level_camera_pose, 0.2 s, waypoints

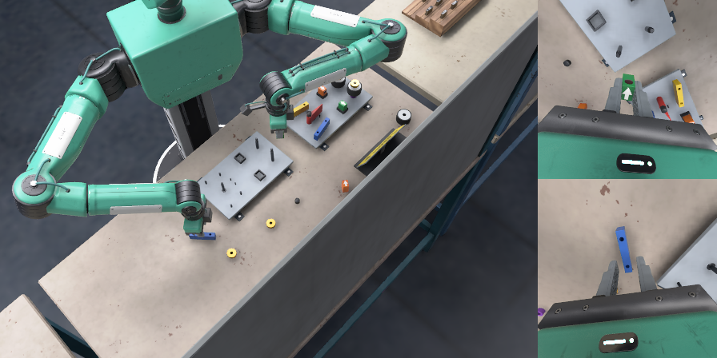R -285 1492 650, 1 100 0, 7 0 100, 28. L -46 1394 920, 1 100 0, -3 0 100, 17. Camera 2420, -5 88 48, 100 6 0
R429873412501600500507500600028 L488849480501600500497500600017

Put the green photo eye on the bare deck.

R429873413 L478854467500600499549500587000
